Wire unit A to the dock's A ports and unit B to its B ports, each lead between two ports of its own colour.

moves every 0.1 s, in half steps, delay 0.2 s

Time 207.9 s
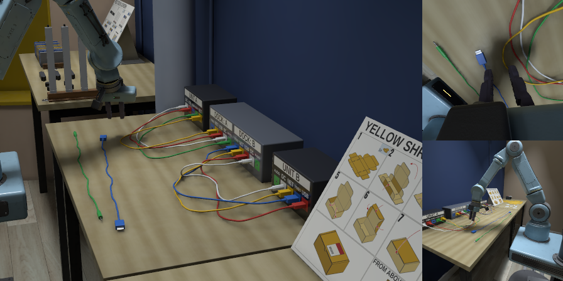C519 R418637699498597526600500507026e391526640

hold
hold
R500500500
hold
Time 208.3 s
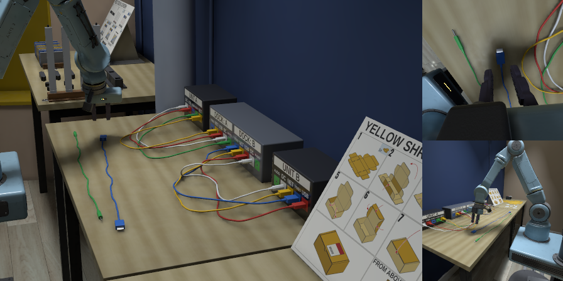C519 R411638699496597525598500518029e390525640

hold
hold
R501516503500502500500
R504536505500506500500
R504552505500508500500
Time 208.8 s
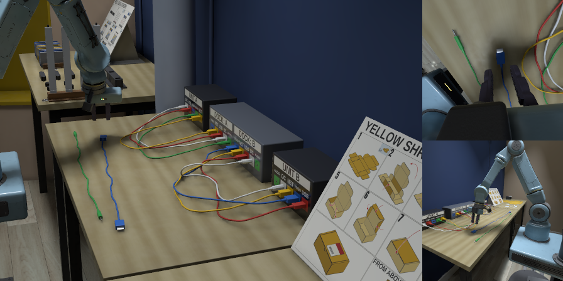C519 R411638699496597525598500518029e391526641

R502556504500508500500
R502550504
R502538501500502500500
R500524500
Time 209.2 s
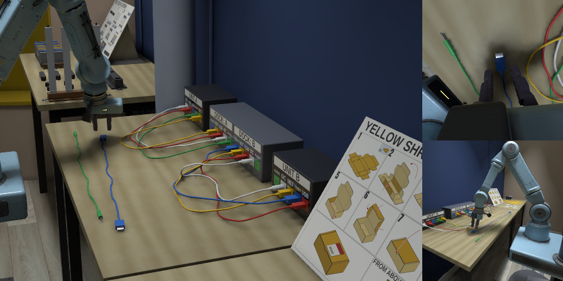C519 R411650700496597525599500513029e397531648

R500512500
hold
hold
R500500500500500500471
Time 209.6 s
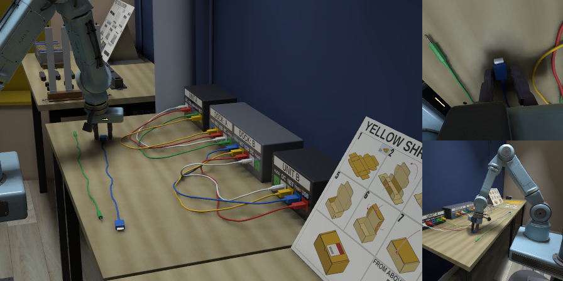C519 R412654700497597525599500512029e399533650

hold
hold
hold
hold
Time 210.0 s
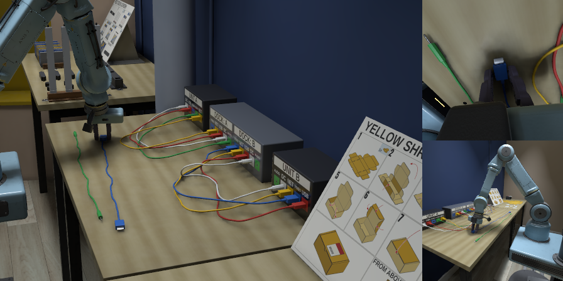C519 R412654700497597525599500512019e399533650

hold
hold
hold
R502474501500504500500
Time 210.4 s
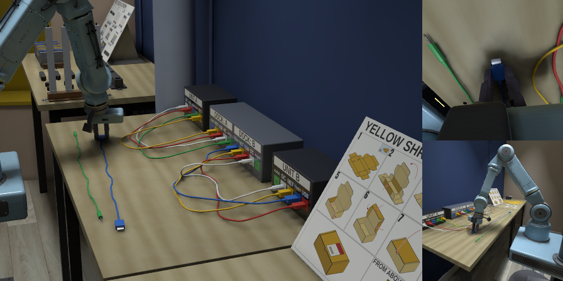C519 R412654700497597525599500512019e399533650

R505448503500508500500
R516434511500520500500
R529436522502530501500
R538444529500536500500
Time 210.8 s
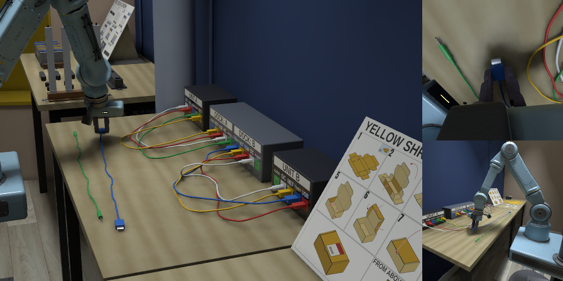C519 R414643702499597526600500501019e393528647

R548458536500538500500
R557476544500538500500
R564490549500538500500
R567496551501538498500
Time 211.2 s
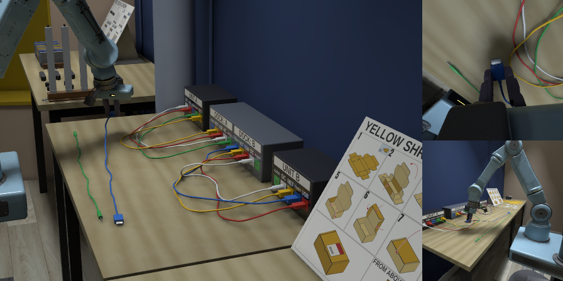C519 R423636709505597525597501477019e388527650

R569498552501538498500
R570500553500538500500
R570502553500538500500
R571500552501538498500
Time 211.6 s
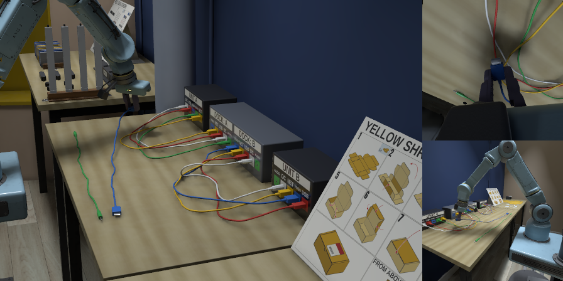C519 R440635722513597522585501447019e392533661

R570500553499538497500
R569500552498538499500
R567502551500538500500
R565508547501536498500
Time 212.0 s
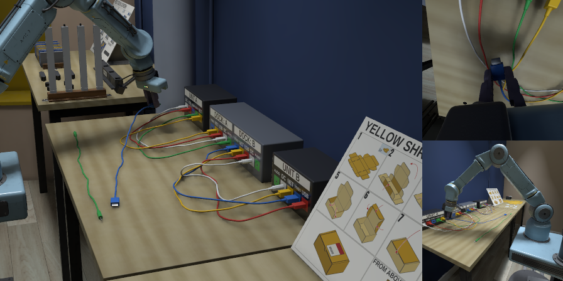C519 R453635732519597518569500428019e395542674

R558518540501534498500
R550532530501534498500
R544542521501530498500
R539540517500524500500
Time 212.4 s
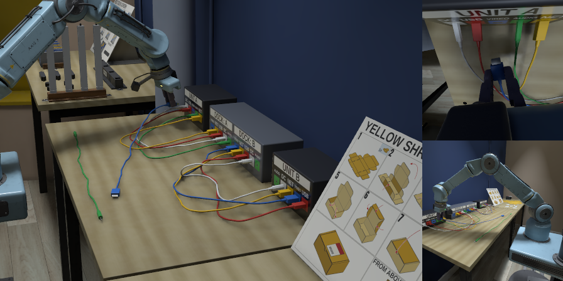C519 R467640741524596512545500411019e399554685

R534530514500516500500
R522516508
hold
hold
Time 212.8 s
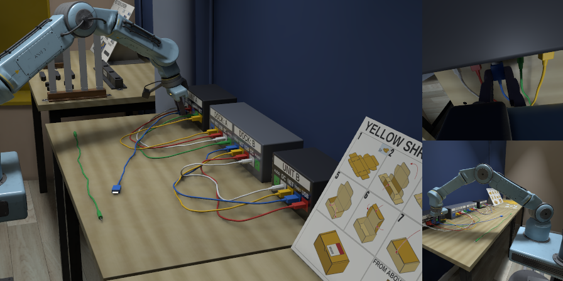C519 R473646743525596510536500407019e403564690

R500500500500500500500
hold
R506500502
R514500505499502502500
R515500506
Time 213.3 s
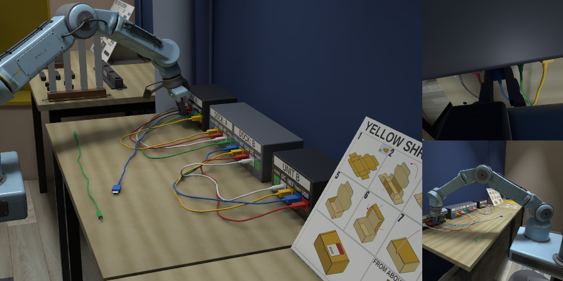C519 R474645744525596510536500407019e403564690

R515500506
R514500505
R515500506
hold
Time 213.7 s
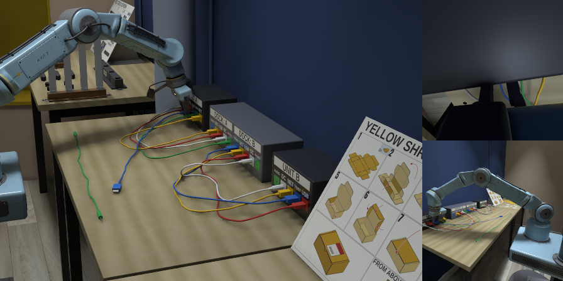C519 R476645744523597508535500406019e405568691

hold
hold
R520502506
R525502510
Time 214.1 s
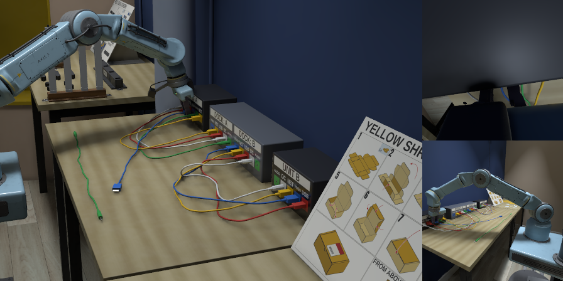C519 R476645745523597508534500406019e406569691

R525502510
hold
R508500503
R500500500
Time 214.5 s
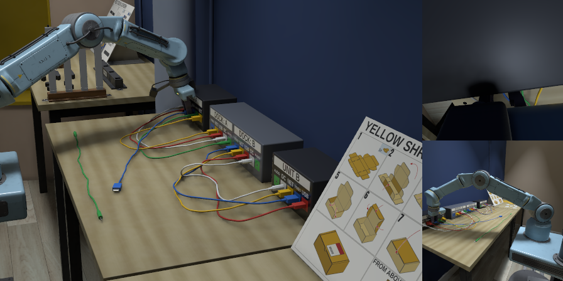C519 R477645745522597508534499406019e407571691

R497500501
hold
hold
R497500501500500500510
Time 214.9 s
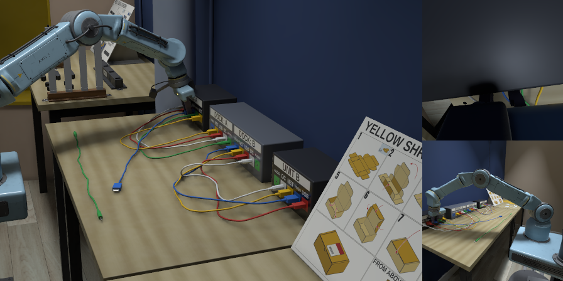C519 R477646745524597509535500406019e406569691

R497500501500500500505
hold
hold
R498496499
R494476498
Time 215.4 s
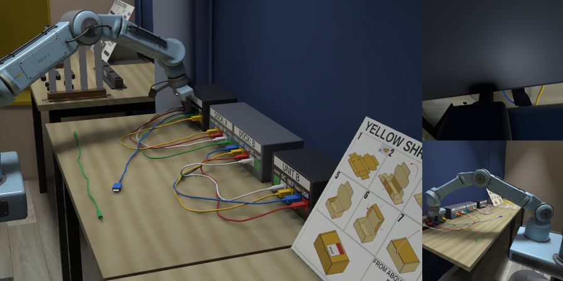C519 R477646745524597509535500406024e406569691

R489454495500506500500
R485444480500518500500
R480450459500530500500
R479470432500536500500
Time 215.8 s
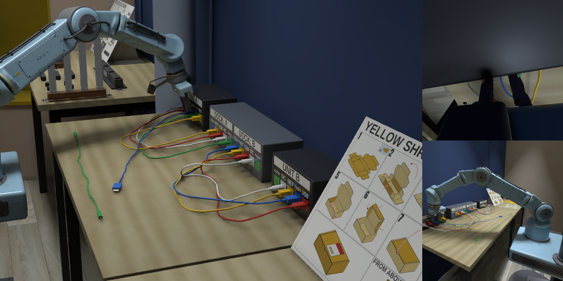C519 R475639744525597508532500405024e403563689

R478490412500538500500
R479500403499538502500
R479500403499536502500
R479502400500536500500
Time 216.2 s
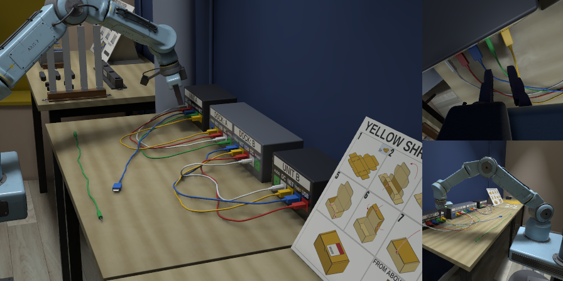C519 R471634728526597502506500400024e395550684

R478502402500538500500
R476500404500538500500
R478500405500536500500
R479502403499536502500
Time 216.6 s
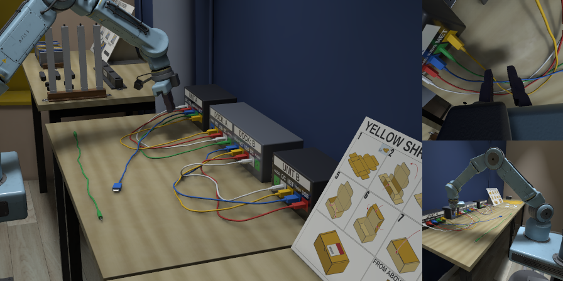C519 R465634704525597494475500403024e390542678

R479502403499538502503
R476502404500538500500
R475500403500538500500
R478502402499536502500
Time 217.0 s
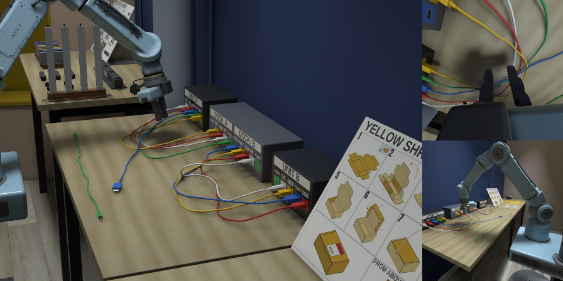C519 R461634683522597487449501414027e386536673

R479502403499536502500
R476502404500538500500e493490485
R476500404498538499500e496490485
R477500406498536499500e502490480
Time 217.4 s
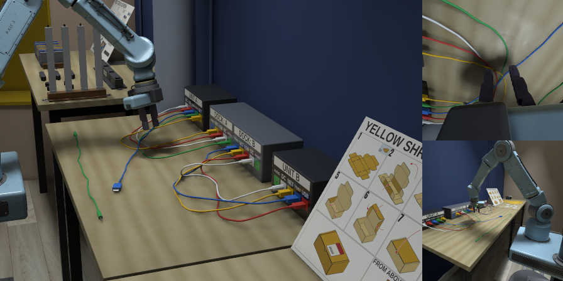C519 R456635662517597482427500432027e385533668

R478502402499536502500e506492477
R476502404499538502500
R478502405500538500500
R476504404500538500500
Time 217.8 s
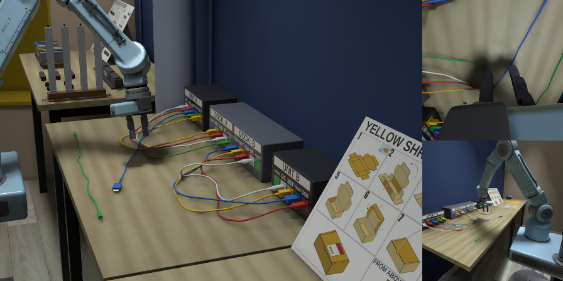C519 R451635644512597477413500451027e386531664

R476506404500536500500
R476506404500536500500
R477506406500536500500
R480506420499532502500
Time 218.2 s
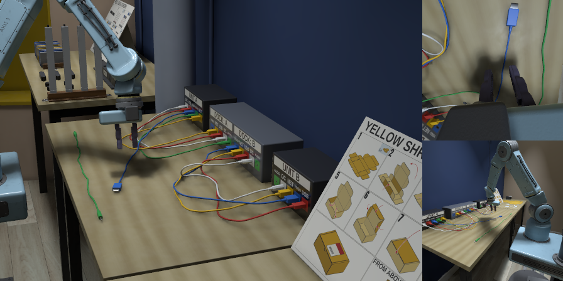C519 R447636623506597475403500477027e390530657

R485504441499524502500
R493502468500512500500
hold
R500500500
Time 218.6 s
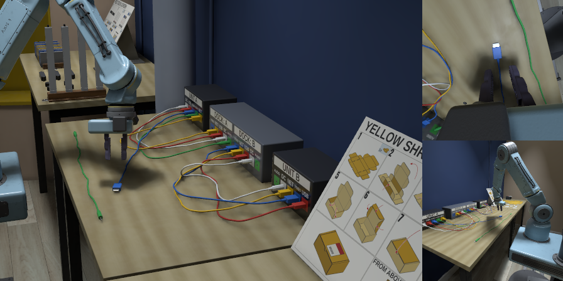C519 R443637607500597474400500499027e394531653

hold
hold
hold
R501518498500502500500
R503538495
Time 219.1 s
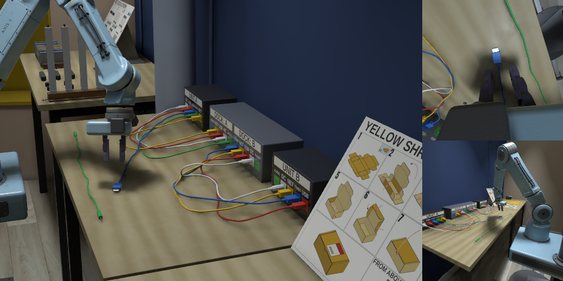C519 R443637607500597474400500498027e394531653

R507556493500502500500
R506560495
R502554497
R501540498
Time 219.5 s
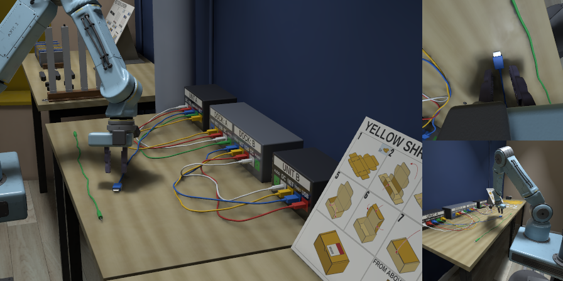C519 R444649606500597474400500500027e403536652

R500524500
R500512500
R500504500
hold
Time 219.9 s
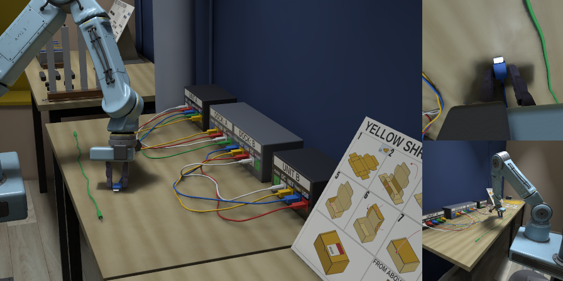C519 R444654606500597474400500500027e407540651

hold
R500500500500500500473
hold
hold
hold
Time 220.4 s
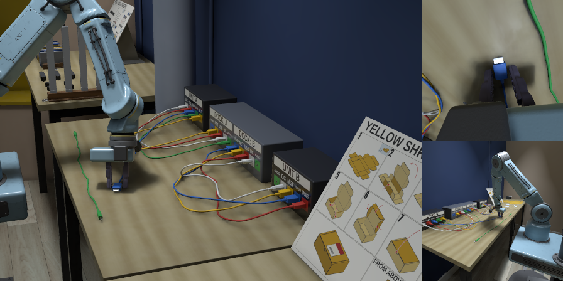C519 R444654606500597474400500500020e407540651

hold
hold
hold
hold
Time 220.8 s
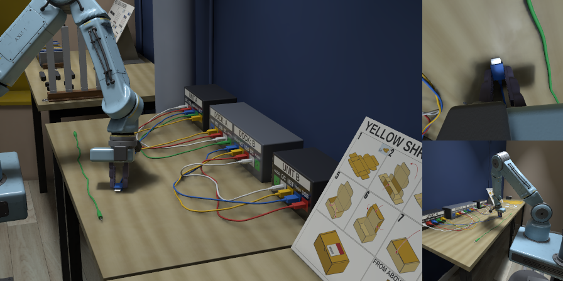C519 R444654606500597474400500500019e407540651

R501474503500498500500
R503448507500492500500
R508434517498480499500
R513436526498468499500
R517446539500462500500
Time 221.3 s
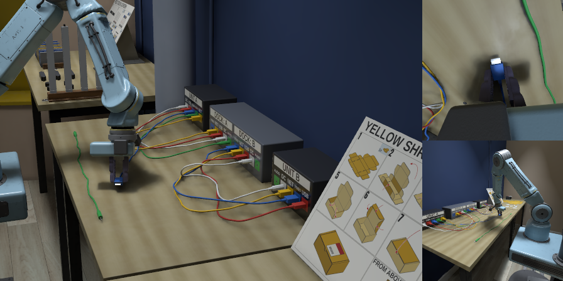C519 R445645608502597474400500492019e400535652

R522460549500462500500
R528474561499462502500
R528486568499462502500
R532496573500462500500
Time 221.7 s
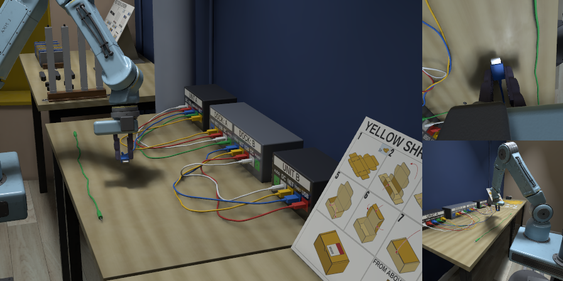C519 R449636616508597475405500468019e391529653

R533500576501460498500
R534500577500460500500
R533500576500462500500
R532502578500462500500
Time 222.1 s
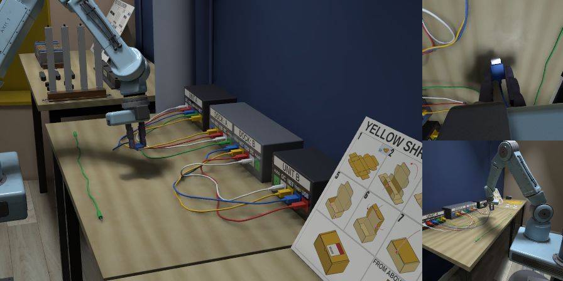C519 R455635632515596478419500442019e390530657

R532502578502462501500
R533500579502460501500
R533500576501460498500
R532500578501462498500
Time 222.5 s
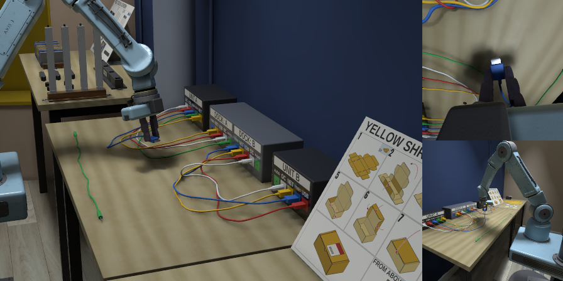C519 R462635649520597484438499421019e392532659

R532500578500462500500
R532500578500462500500
R531500575500462500500
R532502578500462500500
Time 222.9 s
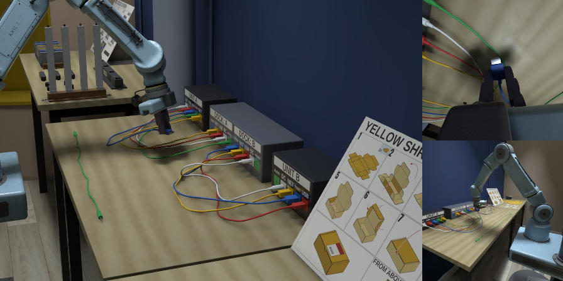C519 R469635666524597490464499407019e395535662

R532500578500462500500
R530500576500462500500
R531502575503462499500
R530510566503462499500
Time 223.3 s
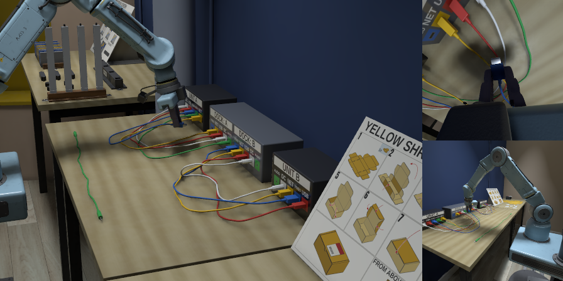C519 R476635685526597498496499400019e400540665

R530518555500464500500
R530532540500466500500
R531542529500470500500
R533540515500476500500
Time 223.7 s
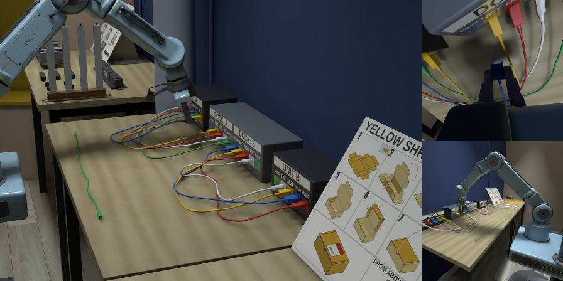C519 R483639697525597506523500403019e407547666

R533530513500484500500
R522514508501492498500
R508504503
hold
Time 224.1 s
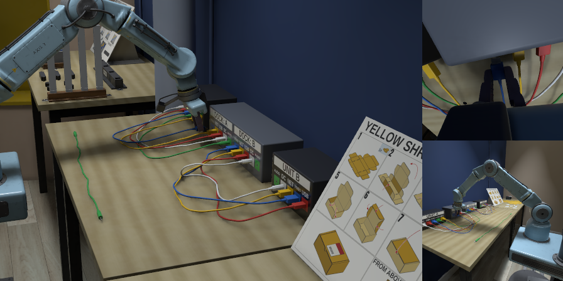C519 R489646700524597509535500406019e414554665

hold
R505498503499500502500
R511498505
R514500507
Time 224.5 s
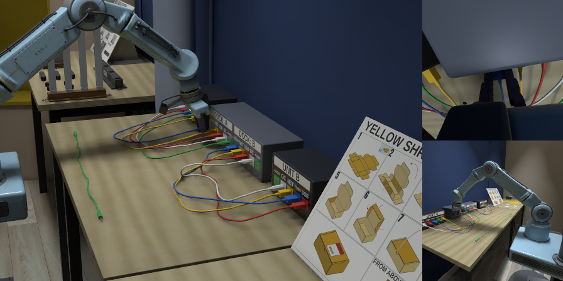C519 R489646700524597509536500407019e415554666

R514500505
R512500504
R514500505
hold
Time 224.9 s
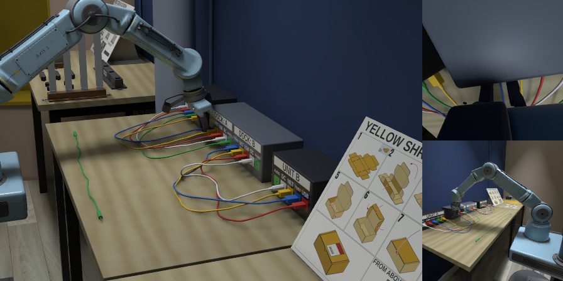C519 R492645701523597508535500406019e416556666

R509500504501498498500
hold
hold
R515502506
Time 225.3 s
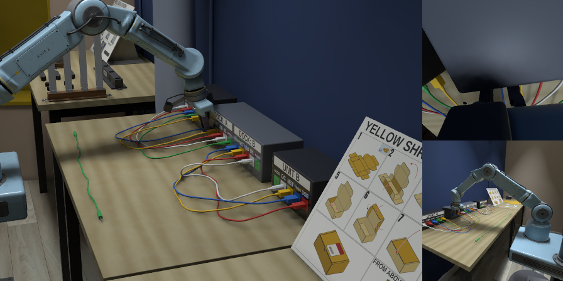C519 R493645702522597508535500406019e417557666

R523502509
hold
hold
R508502503
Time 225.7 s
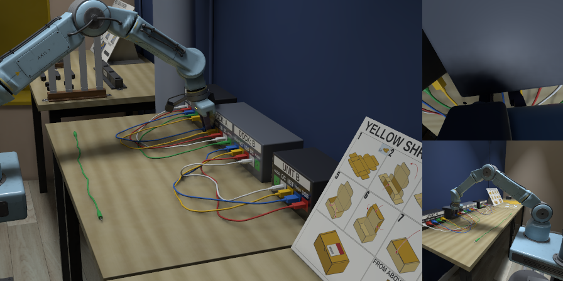C519 R493645702522597508535500406019e418559667

R497502501
R496500499
hold
hold
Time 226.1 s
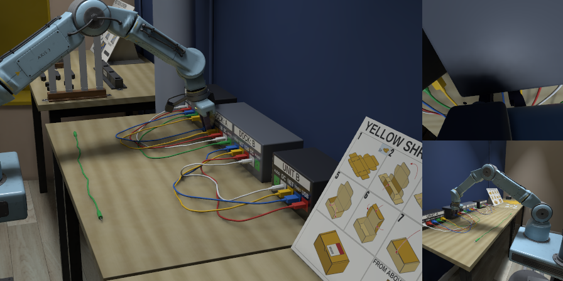C519 R493645702524597509536500407019e417557666

R496500499500500500510
R496500499500500500505
hold
hold
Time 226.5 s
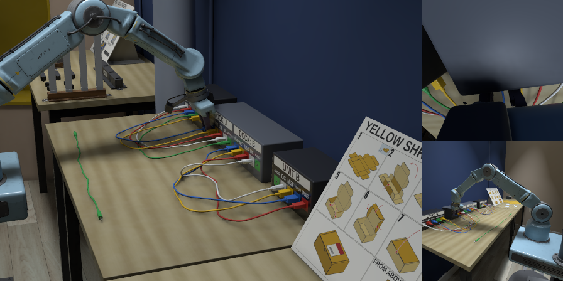C519 R493645702524597509536500407028e416557666

R498488499
R493464500500498500500
R480448501500488500500
R463446501500474500500
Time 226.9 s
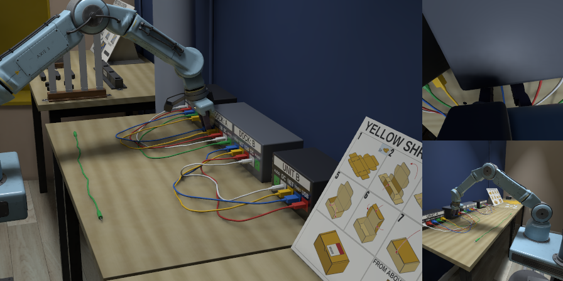C519 R492640702524597509537500407024e415555665

R444460500500466500500
R423480503500464500500
R409496508501462503500
R406502510501462503500
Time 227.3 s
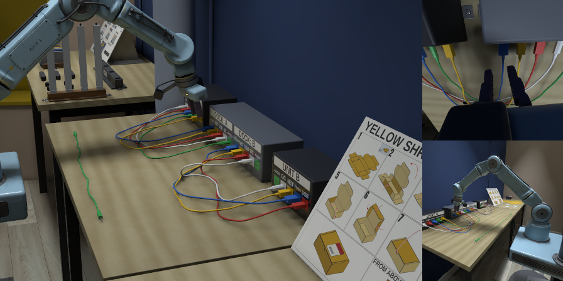C519 R478634702521597515559500419024e408544660

R408502507500462500497
R407502509500462500500
R407502509500464500500
R407502509500464500500
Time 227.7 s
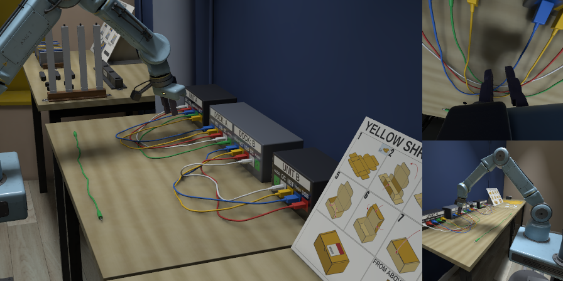C519 R460634704516597520577500437021e400535654

R406502506500462500500
R408502507499462502500
R407502509501462503500
R407502509502462501500
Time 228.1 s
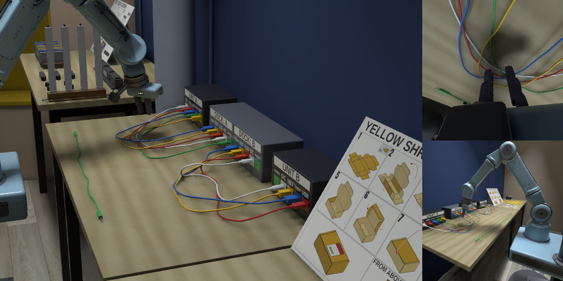C519 R440634705510597523592500461021e393530650

R406502506500464500500
R405502507500464500500
R407504509500462500497
R408506507499462502497
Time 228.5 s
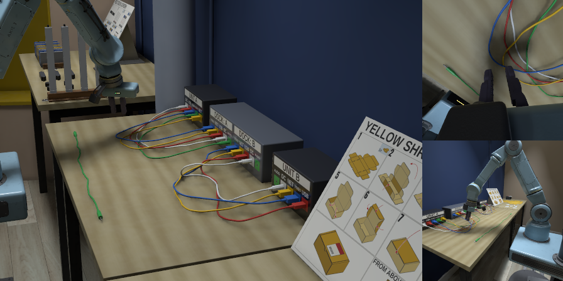C519 R419635707503597525599500488021e387526647

R405506507499462502500
R405506507502462501500
R416506505502466501500
R432506504500472500500
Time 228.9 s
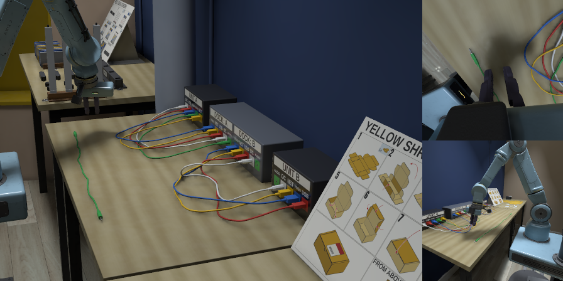C519 R396636708495597525598500520018e383524647

R454506503500482500500
R479502502
hold
hold
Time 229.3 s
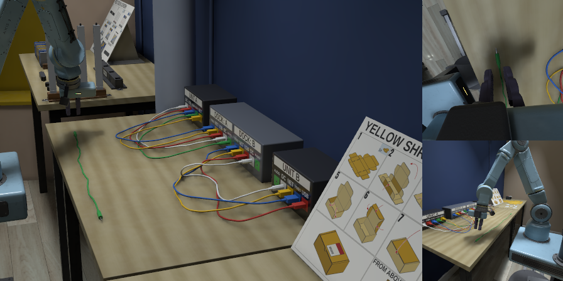C519 R388637709492597525595500530018e381523648

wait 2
R502520501
R503540502
R505556503
R504560501500502500500
